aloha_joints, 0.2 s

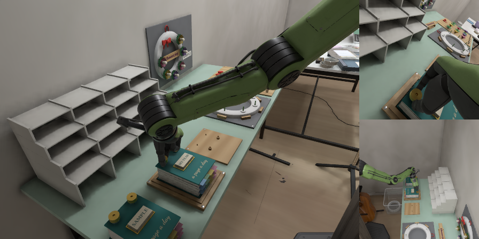R joints 28 32 49 -99 131, 427 -538 80, 12 -5 -99, -86 -50 -8, 10, tips 12 29 125, 15 64 125, 7 44 65, -10 43 57. Torso joints 846. Base. Camera 719 -131 518, -56 -64 -53, -73 68 -5
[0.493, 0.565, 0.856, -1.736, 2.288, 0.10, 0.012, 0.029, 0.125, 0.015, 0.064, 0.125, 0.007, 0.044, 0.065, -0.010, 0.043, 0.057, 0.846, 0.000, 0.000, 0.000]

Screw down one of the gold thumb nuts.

[0.496, 0.567, 0.853, -1.732, 2.284, 0.11, 0.012, 0.028, 0.125, 0.015, 0.066, 0.125, 0.007, 0.044, 0.065, -0.010, 0.043, 0.057, 0.846, 0.000, 0.000, 0.000]
